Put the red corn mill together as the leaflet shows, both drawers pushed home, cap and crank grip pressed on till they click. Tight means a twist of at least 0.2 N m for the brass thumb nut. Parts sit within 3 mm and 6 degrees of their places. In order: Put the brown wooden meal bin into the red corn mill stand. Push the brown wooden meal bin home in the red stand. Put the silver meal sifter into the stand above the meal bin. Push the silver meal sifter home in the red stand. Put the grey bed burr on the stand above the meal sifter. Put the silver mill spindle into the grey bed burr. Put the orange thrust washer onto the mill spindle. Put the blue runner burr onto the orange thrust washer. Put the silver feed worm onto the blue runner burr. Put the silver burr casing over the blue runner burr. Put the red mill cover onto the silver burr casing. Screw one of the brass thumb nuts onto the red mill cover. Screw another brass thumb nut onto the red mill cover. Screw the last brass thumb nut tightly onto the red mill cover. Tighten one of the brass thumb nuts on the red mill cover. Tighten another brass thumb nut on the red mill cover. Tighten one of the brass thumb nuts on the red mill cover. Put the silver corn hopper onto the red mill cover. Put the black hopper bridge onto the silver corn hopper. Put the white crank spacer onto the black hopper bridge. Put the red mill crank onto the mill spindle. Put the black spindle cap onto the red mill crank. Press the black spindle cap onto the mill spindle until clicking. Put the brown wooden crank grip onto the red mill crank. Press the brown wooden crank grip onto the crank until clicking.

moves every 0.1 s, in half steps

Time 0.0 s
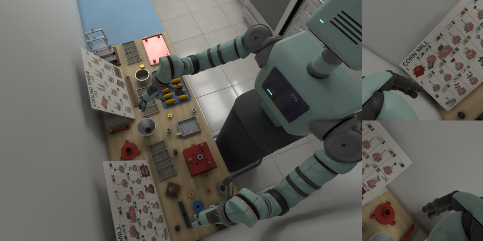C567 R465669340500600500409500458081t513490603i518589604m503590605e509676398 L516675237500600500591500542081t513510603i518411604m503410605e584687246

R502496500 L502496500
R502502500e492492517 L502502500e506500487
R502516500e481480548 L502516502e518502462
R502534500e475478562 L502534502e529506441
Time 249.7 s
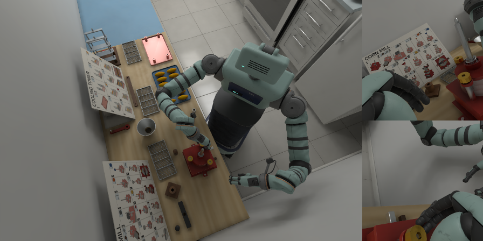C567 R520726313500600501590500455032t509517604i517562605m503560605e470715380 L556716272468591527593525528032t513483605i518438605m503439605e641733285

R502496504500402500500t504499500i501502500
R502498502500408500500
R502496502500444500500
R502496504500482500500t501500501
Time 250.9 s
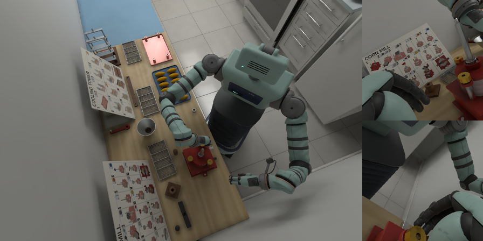C567 R521726313500600500600500508022t512520605i518556606m503555605e475711370 L556716272468591527593525528032t513483605i518438605m503439605e641733285

Ri500494500m500495500
Rt501507499i500496499m500498499
Rt502521495i500489496m500496498
Rt503531488i499483492m500493496
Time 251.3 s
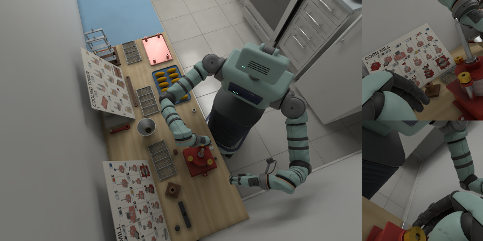C567 R521726313500600500600500508019t512521605i518553606m503553605e476711370 L556716272468591527593525528032t513483605i518438605m503439605e641733285

R500496502500502500500t504532486i499480491m500491496
R502496502500518500500t504532486i499478491m501489496
R502496502500534500500
R502496502498542500500
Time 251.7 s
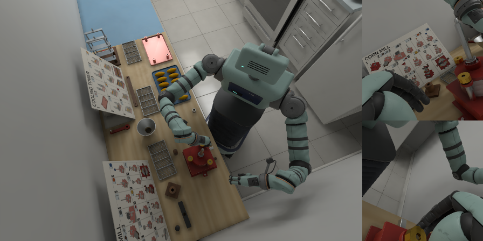C567 R521726313500600500600500490018t509522604i513553605m504552605e474712373 L556716272468591527593525528032t513483605i518438605m503439605e641733285

R502496502498544500500e490518521
R500496500500544500500
R500496500500544500500t511533486m500489495
R498496500500544500500
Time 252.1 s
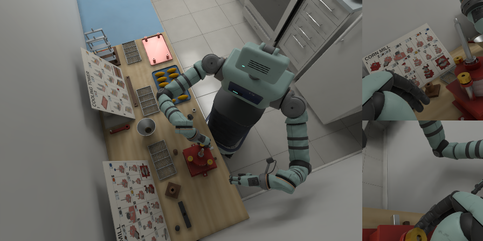C567 R521726313500600500591500459017t504522604i515552605m504552605e471715378 L556716272468591527593525528032t513483605i518438605m503439605e641733285

R498496500500544500500
R498496498500544502500t515533486i502480491
R496496498500544502500
R496496500498544500500t518533486e492498513
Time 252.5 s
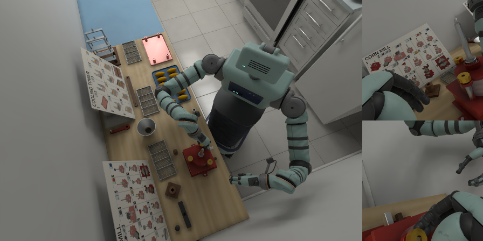C567 R521726313500600501573500432017t502523603i515551605m503552605e468714382 L556716272468591527593525528032t513483605i518438605m503439605e641733285

R496496500498546500500
R494496499500546502500t521533485i501482492
R494496499500542502500
R494496501500528500500t523534485
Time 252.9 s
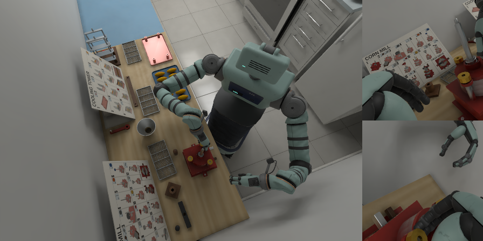C567 R522726313500600500551500414017t501522603i515551605m503552605e467712384 L556716272468591527593525528032t513483605i518438605m503439605e641733285

hold
Rt525535484
R494496501500504502500
Rt516528491i501486495m500491496 L498496504t500502500i500498500m500498500
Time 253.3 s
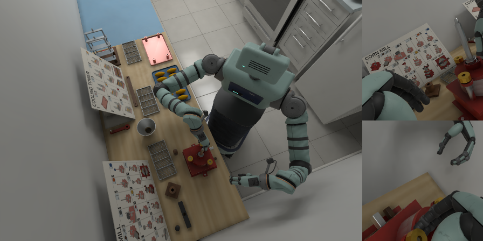C567 R522726313500600500549500413017t502522603i515551605m503552605e466711384 L556716272468591527593525528032t513483605i518438605m503439605e641733285

Rt507510499i501495499m500497499 L493496507500492496500
Rt500499500i499500500m500501500 L487498513501482494500
R496496504t500498500i499501500m500501500 L482498516499474492500
R496494504t500498500i498502500m500502500 L480498518499470488500
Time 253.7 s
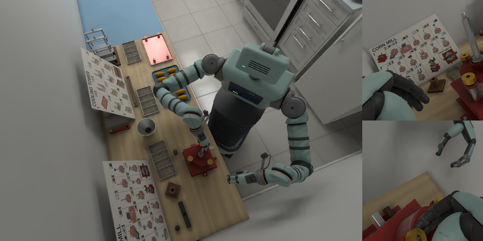C567 R521726313500600500548500412021t501520603i516554606m503555606e466711385 L553716274469592522589520542036t513485605i518436605m503437605e641730284

R496482504t501498500i499501500m500502500 L478498520499468488500
R498470504t502495500i499504499m500505499 L478498520499468490500
R497468506t506495500i501508499m500507499 L478498520499468490500e475476489
R495476509500502500500t508497501i502507500m500505500 L480496518499468490500
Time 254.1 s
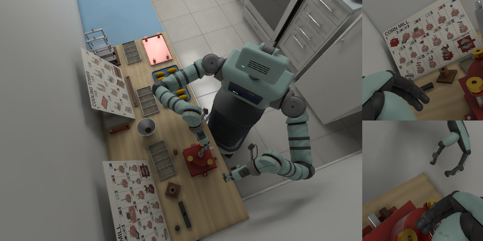C567 R520720313500600500547500412031t505516603i515560605m503560605e466707384 L548717277473595515577512563036t513485605i518436605m503437605e638724282

R493484511498502498500t508499501i502504500 L480496518501468490500
R486490515498504496500t506501501 L478498518501468490500
R473492529499506492500i501500500e486514539 L478498518499468490500
R461492546497508488500t502501500e479520562 L480496518499468490500
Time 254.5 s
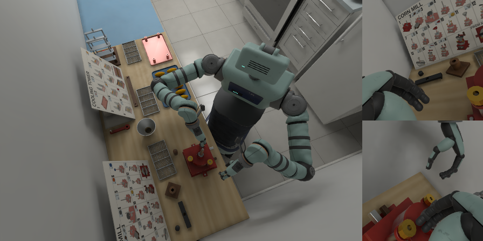C567 R516719318505600499544497410033t512516605i517562605m503562606e464707390 L543717280477597508560507580036t513485605i518436605m503437605e631714279

R445492560494512483500e474520590 L480498520501468488500
R434492571494516481500e473520616 L478498520501468488500
R427492576494518479500e484514625 L476496519499468490500
R425492578494518479500e496510630 L478496518499468490500
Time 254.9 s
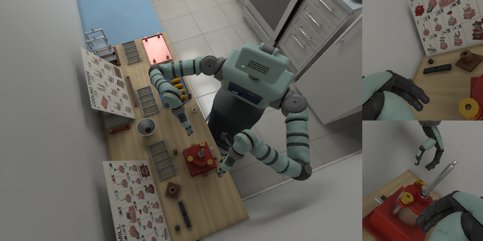C567 R501717333519598492531486406032t512517604i518562605m503562606e458711414 L538717284484599504538502592036t513485605i518436605m503437605e621703279

R427492580494516479500e508508628 L480498516499468490500
R429492579494516479500e517510619 L480500518501468490500
R434494571496516479500e521516597 L480498518501468490500
R441496562496514481500 L480498514499468490500e451430525
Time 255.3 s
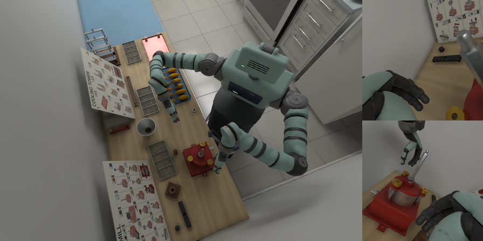C567 R486716349533593484517478404032t512517604i518562605m503562606e462713441 L533718287492600501515500599036t513485605i518436605m503437605e610690282

R455494547497510488500 L483498512499470490500e456426529
R472494533499508492500 L486498515501474492500e458438532
R488496517 L489502511501478492500e462454530
L491506507499482494500e465466528
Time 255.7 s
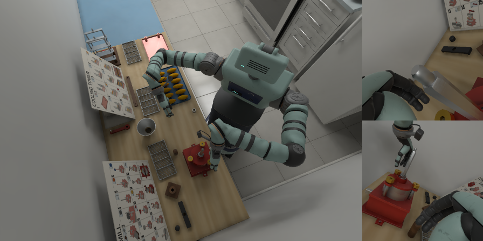C567 R480716355537591481511476404032t512517604i518562605m503562606e465717449 L530719289499600500495500600036t513485605i518436605m503437605e601675288

L495512506500488496500e478482518
L500518504500494500500e487494509
L502524502500498500500e494500503
L502524502
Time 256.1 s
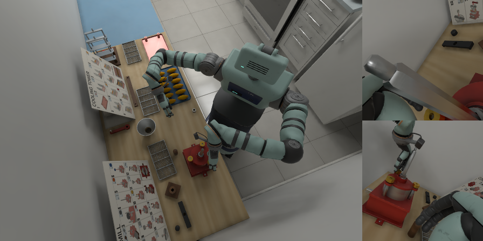C567 R480716354537591482511476404032t512517604i518562605m503562606e465717449 L529724290500600500491500600036t513485605i518436605m503437605e598672291

L502514502
L504504500
L504498500
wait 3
R504496500
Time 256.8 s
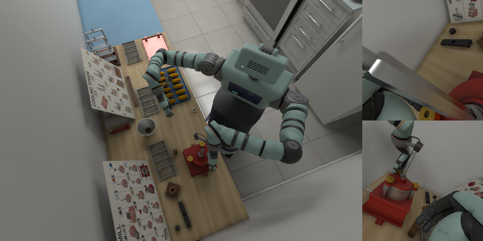C567 R480716354537591482511476404032t512517604i518562605m503562606e465717449 L529726290500600500491500600036t513485605i518436605m503437605e598673291

R506496499
hold
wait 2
Lt500494500i500505500m500505500
hold
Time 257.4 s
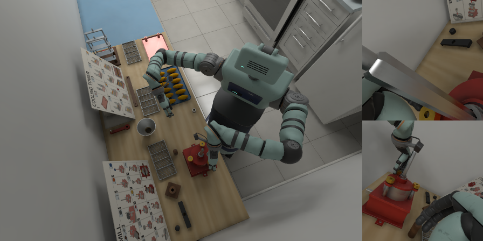C567 R481716354537591482511476404032t512517604i518562605m503562606e465717448 L529726290500600500491500600034t513484605i518437605m503438605e598673291

Lm500505500
Lt500495500i500505500m500505500
Lt500496500m500505500
Lt500496500i500505500m500505500
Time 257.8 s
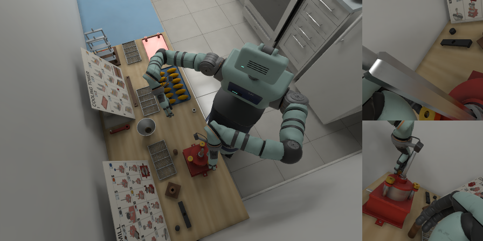C567 R481716354537591482511476404032t512517604i518562605m503562606e465717448 L529726290500600500491500600022t513478605i518443605m503444605e598673291

Lt500501500i500499500m500506500
Lt500494498i500504499m500502499
Lt502481494i499512496m501505497
Lt502476491i499516495m501506496
L502496500500520500500t502478492m501507497
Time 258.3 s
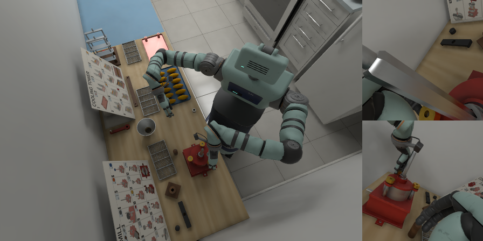C567 R480716354537591482511476404032t512517604i518562605m503562606e465717448 L529726290501600500493500600018t513476604i518444605m503446605e598673291

L502496500500554500500t502478492
L502496500500578502500t502476491i499517494m500508497
L502496500500586502500t503473489i499519493m500509496
L500496500500586500500e554586468
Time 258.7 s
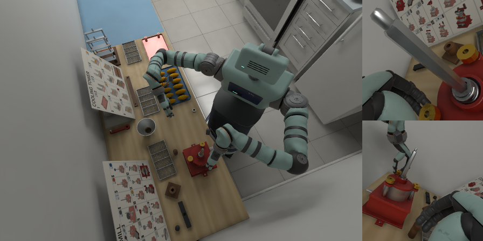C567 R481716354537591482511476404032t512517604i518562605m503562606e465717448 L529726290500600500549500587018t514476604i517444605m503447605e608685283

L500496500500586500500t503471487i500520492m501509496
L500498502502586500500t502469486i500520492
L500498502502586500500
L500496502500576500500
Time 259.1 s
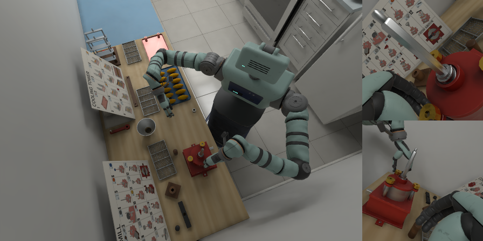C567 R481716354537591482511476404032t512517604i518562605m503562606e465717448 L529726290501600500591499541017t514476604i517444605m503448605e618700279

L498496502500560502500
L498496504500550500500
L500496504500546500500
L500496504502546500500
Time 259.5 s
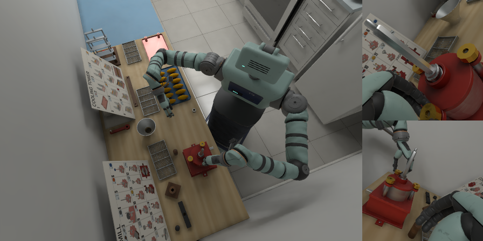C567 R481716354537591482511476404032t512517604i518562605m503562606e465716448 L529726289500600499600500504017t516476604i516445605m503448604e620706279

L500496504502546500500e485524504
L499496506500536500500t498470486
L499496506
hold
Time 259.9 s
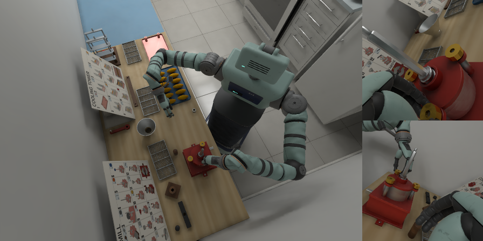C567 R481716354537591482511476404032t512517604i518562605m503562606e465716448 L529726289500600499599500484017t516476604i516445605m503449604e619709280

hold
Lt498484495i501511497m500504499
Lt501500500i500500501m500501500
Lt500501500i500499500m500499500
L500498504502494498500t500501500i499498500m500498500
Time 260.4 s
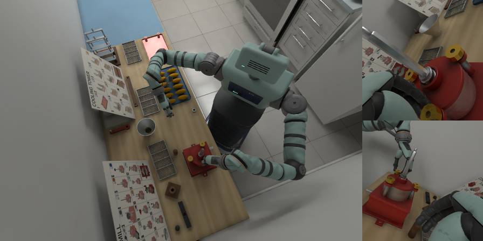C567 R481716354537591482511476404032t512517604i518562605m503562606e465716448 L529726290500600499599500484021t516479605i517443606m503448605e619709280

L502498504502460498500t500501499i500498499m500497499
L504498504500424500500t500501500i500497500m500497500
L504496502500410500500t499505500i500494500m500492500
L502496500500406500500t498505500i501496500e475454503
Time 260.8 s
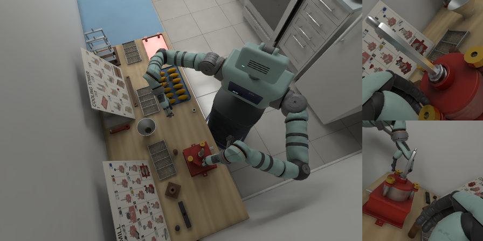C567 R481716354537591482511476404032t512517604i518562605m503562606e465716449 L529726290501600500595499531027t516481605i517440605m503444605e620702279

L502496500500404500500t497503500i501498500
L504496502500404500500
L504496502498404500500t499499500
L504496502498404500500
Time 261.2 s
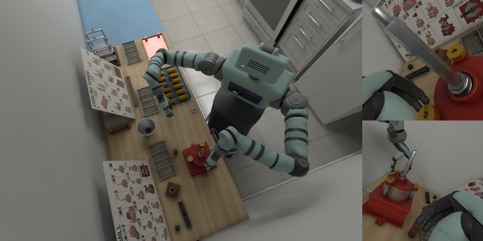C567 R480716354537591482511476404032t512517604i518562605m503562606e465716448 L529726290501600500550499587034t513484605i517438605m503439605e610688282

L504496502500404500500
L504496500500410500500
L502494500498444502500
hold
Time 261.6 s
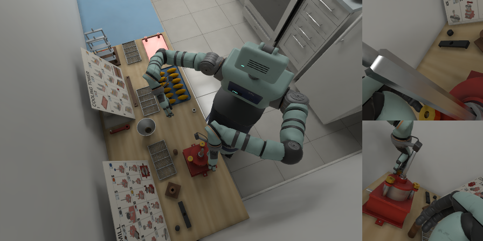C567 R480716354537591482511476404032t512517604i518562605m503562606e465716448 L529726290500600500492500600033t513484605i518438605m503439605e598673291

L504498500500498500500
hold
Lt500497500i500502500m501502500
Lt500495500i500504500m501504500
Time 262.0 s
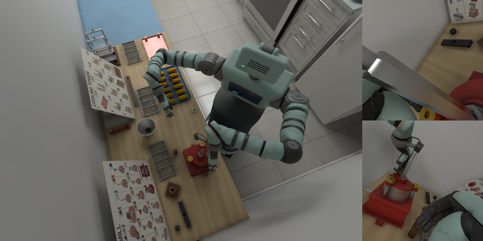C567 R481716354537591482511476404032t512517604i518562605m503562606e465716448 L529726290500600500491500600032t513483605i517438605m503439605e598672291

Li500504500
L504496500t499495500i500504500m500504500
Lt499496500i500504500m500504500
Lt500498500i500504500m500504500
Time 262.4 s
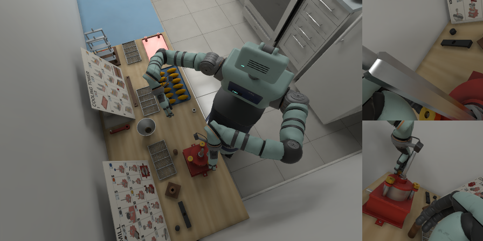C567 R481716354537591482511476404032t512517604i518562605m503562606e465716448 L529726290500600500491500600023t513478605i517443605m504444605e598672291

Lt500501500i501500500m500504501
Lt500498500i500501500m500499501
Lt501486496i500508498m500502499
Lt502475491i499515495m500506497
L504498502500502500500i499515495m500507497
L504498498502518500500t502477492i499516495m500507497
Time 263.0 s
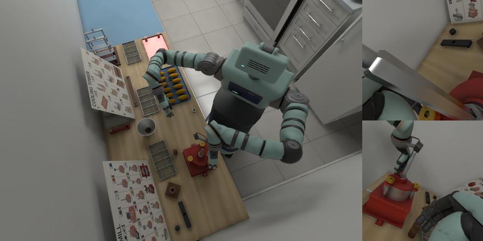C567 R480716354537591482511476404032t512517604i518562605m503562606e465716448 L529726290500600500491501600018t513476604i518444605m503446605e598672291

L504498496502534500500t502477492i499517494m500507497e525542473
L504498498500542500500t502475490i499518494m500507497
L504498498500544500500t501472488i500520493m501507497
L504498498502542502500t500469486i500522491m501507497
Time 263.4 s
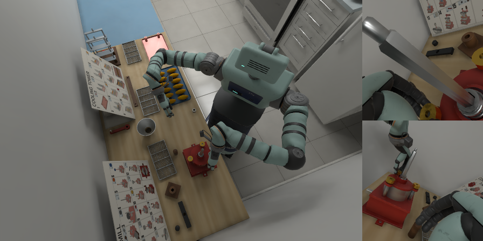C567 R481716354537591482511476404032t512517604i518562605m503562606e465716448 L529726290501600500521500598017t517476604i517444605m503448604e604680285

L502498500500542502500t498469486
L500498500500544500500
L500498500500544500500
L500498500500542500500
